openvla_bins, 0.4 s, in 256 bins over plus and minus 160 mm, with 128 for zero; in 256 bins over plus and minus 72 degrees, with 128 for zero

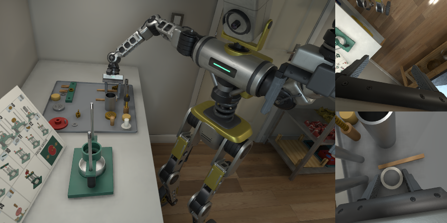R -311 -90 1288, -9 98 17, -98 -5 -20, 56. L 224 23 388, -17 80 57, 67 52 -53, 110. Base. Camera 739, 17 -80 -57

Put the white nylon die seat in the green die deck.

128 128 128 128 128 128 122 128 128 128 128 128 128 255 128 128 128
